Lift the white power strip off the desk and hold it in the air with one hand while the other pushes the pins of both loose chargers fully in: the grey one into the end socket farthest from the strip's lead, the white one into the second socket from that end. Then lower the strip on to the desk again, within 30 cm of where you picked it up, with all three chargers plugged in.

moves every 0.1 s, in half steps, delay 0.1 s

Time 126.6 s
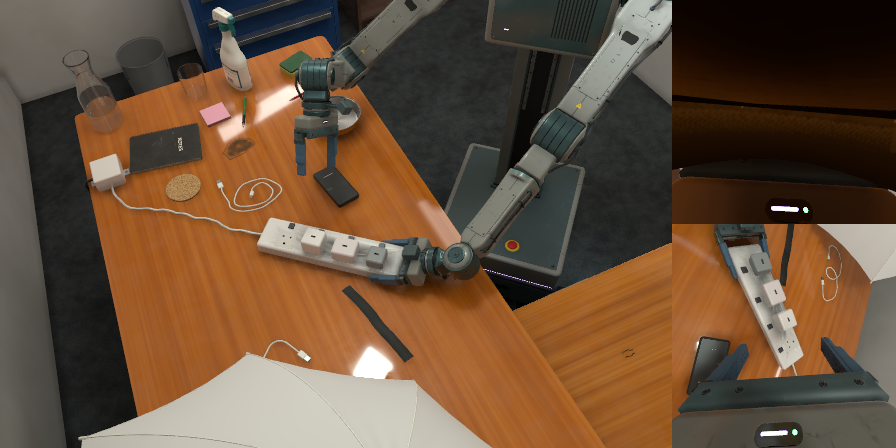C553 R466772495493581442446448434105e484780599 L498820461412536530468500405094e605761502

Le496498502
Le496502504
Le496502506
Le496494502
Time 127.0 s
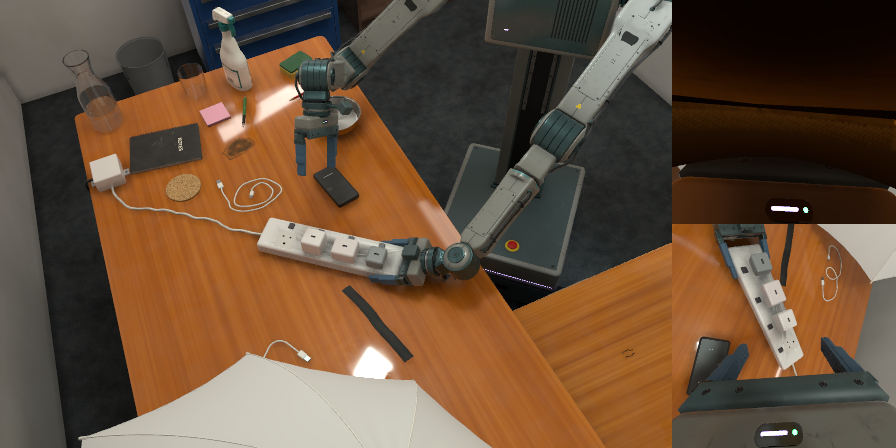C553 R466772495493581442446448434105e484780598 L498820461412537530468500405094e605762502

Le496490500
Le496490498
Le496488498
L504496504500500500516
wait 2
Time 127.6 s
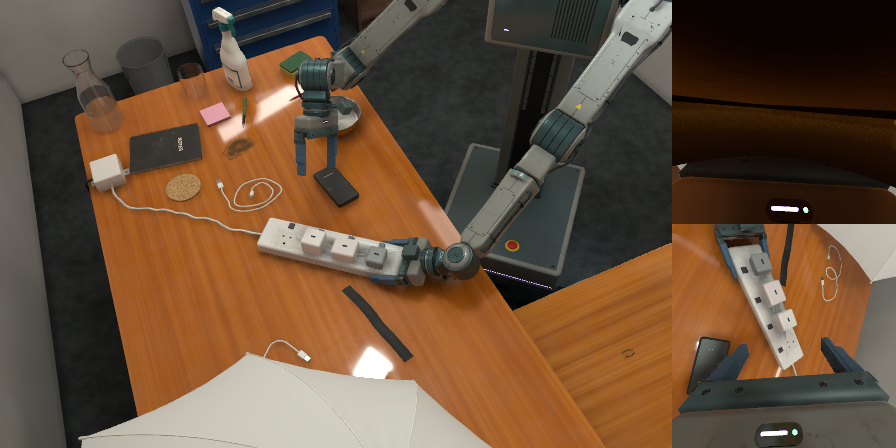C553 R466772495493581442446448434105e484780598 L498820461412537530468500405094e605762503

hold
hold
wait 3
L506492502
L512486499
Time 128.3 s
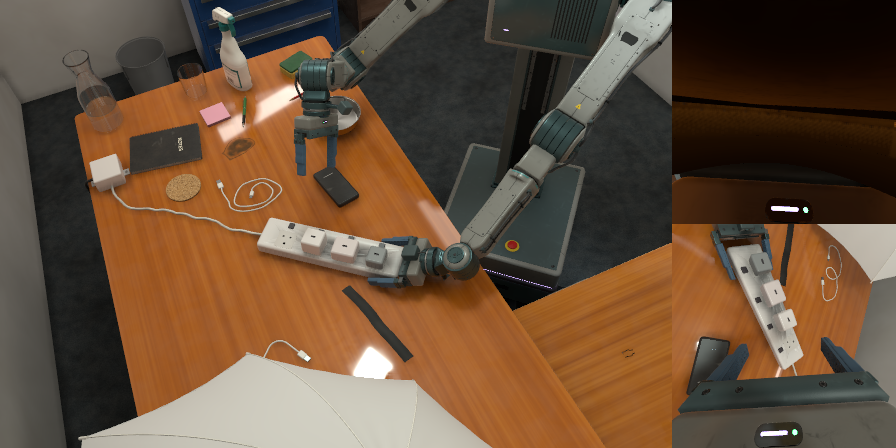C553 R466772495493581442446448434105e484780598 L498820461412537530468500405110e605762503

L520478493498502498500
L531472488500502502500
L539462486502500510500
L545458484505500516500
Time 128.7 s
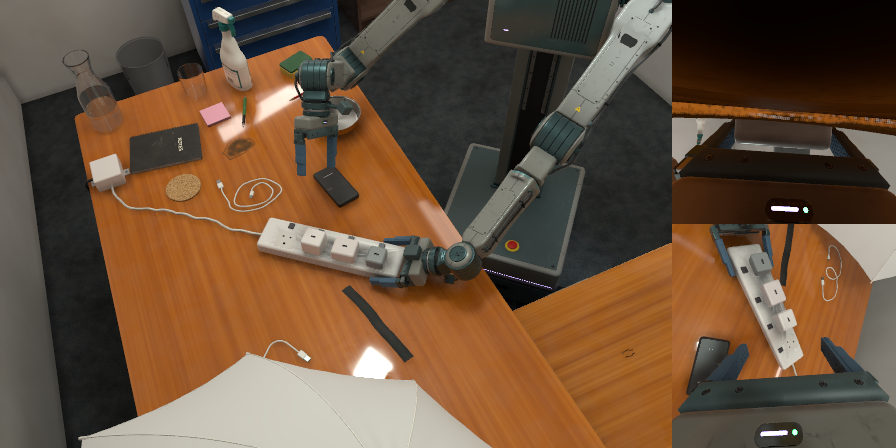C553 R466772495493581442446448434105e484780598 L500818459412537530467500405110e607767505

L547454482507500522500
L547454474507500522500
L543456468507500520500
L540460462505500516500
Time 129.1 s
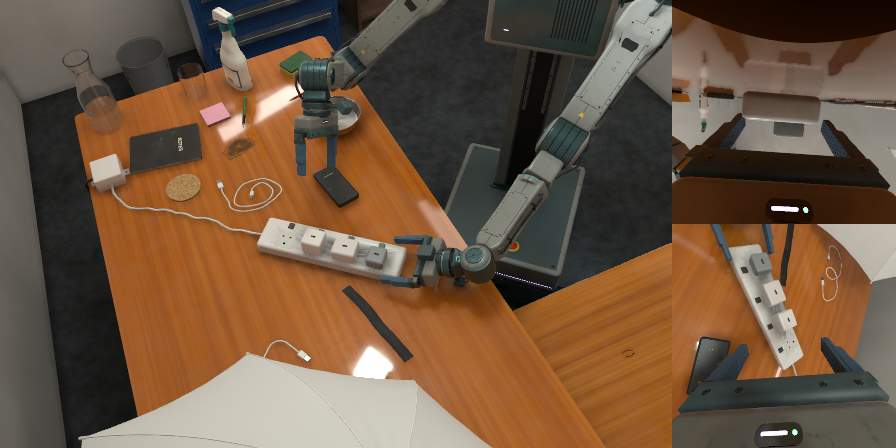C553 R466772495493581442446448434105e484780598 L506812456409528531468500405110e612774508

L536460462505500514500
L534466466503500512500
L529470473502500510500
L521478483
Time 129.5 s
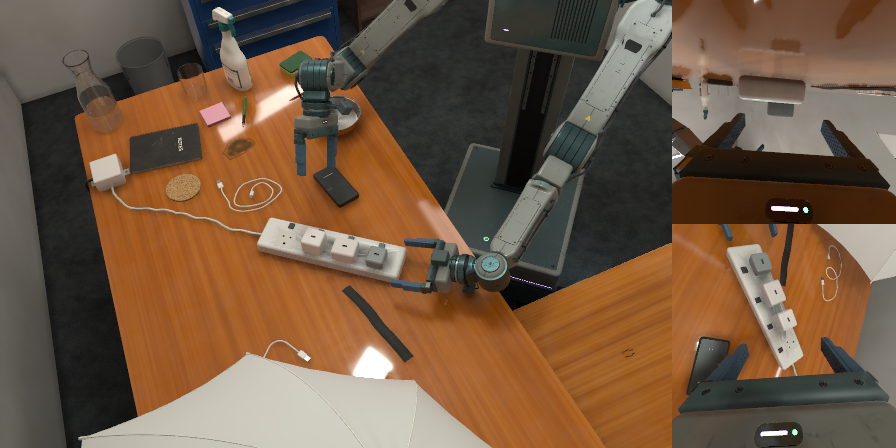C553 R466772495493581442446448434105e484780599 L512806450407520531468500405110e616774504

hold
hold
hold
hold
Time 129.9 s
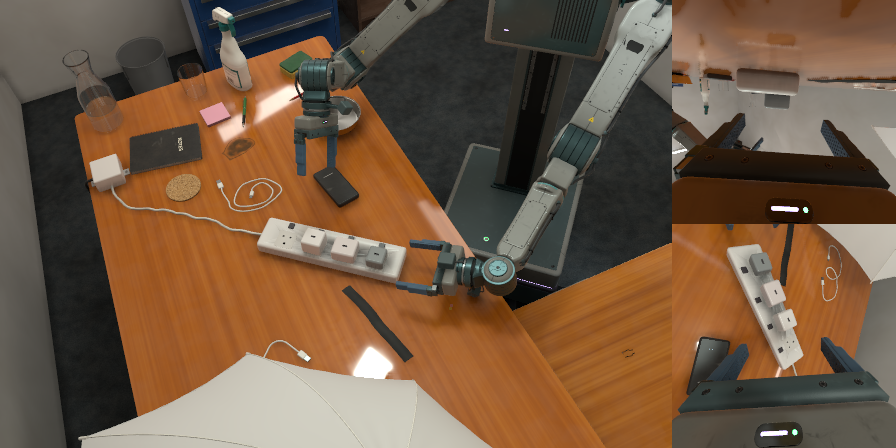C553 R466772495493581442446448434105e484780599 L514804448407518532468499405110e617774502

hold
hold
hold
hold
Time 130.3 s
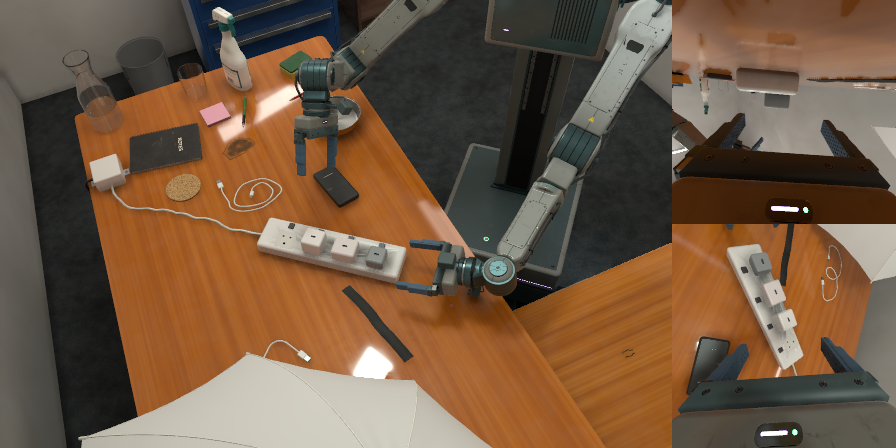C553 R466772495493581442446448434105e484780599 L514804448407518532468499405110e617774502

hold
hold
hold
hold
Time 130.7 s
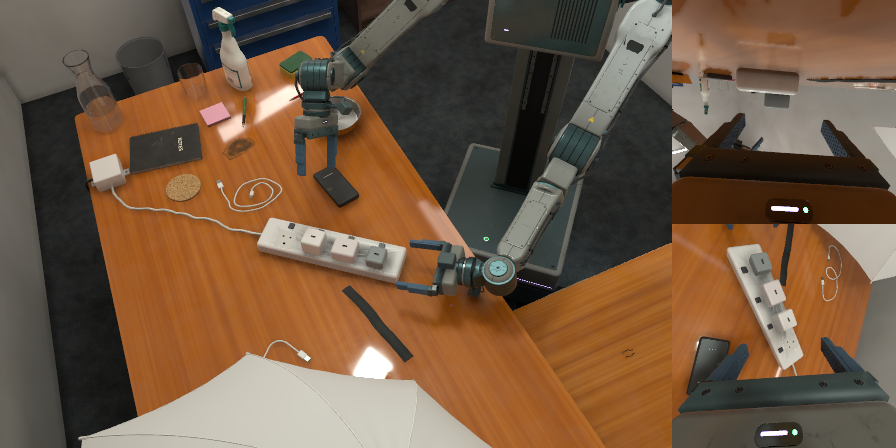C553 R466772495493581442446448434105e484780599 L514804448407518532468499405110e617774502

done
